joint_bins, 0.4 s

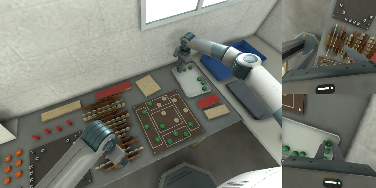R joints 85 18 -94 41 -89 83 -72, 812 -246 41, 0 -1 -100, 100 8 0, 29. L joints 113 73 -97 135 105 -96 -3, 405 361 217, 0 0 -100, 90 43 0, 128. Torso joints 724. Base. Camera 245 292 880, 50 -19 -85, -41 -91 -3

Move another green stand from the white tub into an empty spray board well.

135 151 126 214 126 134 179 37 128 128 128 128 128 128 128 255 128 128 128 128
